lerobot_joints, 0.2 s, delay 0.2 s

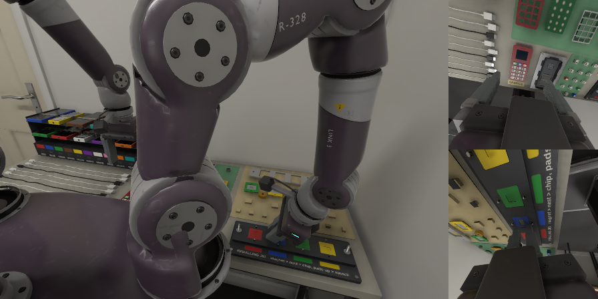R joints 57 8 49 113 57 31 -17, 264 -326 34, 29 35 -89, -96 14 -26, 14. L joints -20 3 22 121 0 35 19, 332 92 144, 0 0 -100, 0 -100 0, 94. Torso joints 659. Base. Camera -128 -286 438, 88 19 -44, 22 -98 1
{"right_j1.pos": 57.2, "right_j2.pos": 7.7, "right_j3.pos": 49.4, "right_j4.pos": 113.0, "right_j5.pos": 56.9, "right_j6.pos": 31.2, "right_j7.pos": -16.8, "right_grip.pos": 15, "left_j1.pos": -19.5, "left_j2.pos": 2.5, "left_j3.pos": 21.9, "left_j4.pos": 120.6, "left_j5.pos": 0.0, "left_j6.pos": 35.1, "left_j7.pos": 19.5, "left_grip.pos": 100, "t1.pos": 659.0, "forward.pos": 0.0, "left.pos": 0.0, "turn_left.pos": 0.0}

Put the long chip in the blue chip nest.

{"right_j1.pos": 56.0, "right_j2.pos": 6.7, "right_j3.pos": 47.6, "right_j4.pos": 114.6, "right_j5.pos": 55.5, "right_j6.pos": 30.5, "right_j7.pos": -14.1, "right_grip.pos": 15, "left_j1.pos": -19.5, "left_j2.pos": 2.5, "left_j3.pos": 21.9, "left_j4.pos": 120.6, "left_j5.pos": 0.0, "left_j6.pos": 35.1, "left_j7.pos": 19.4, "left_grip.pos": 100, "t1.pos": 659.0, "forward.pos": -0.2, "left.pos": -0.1, "turn_left.pos": 0.0}
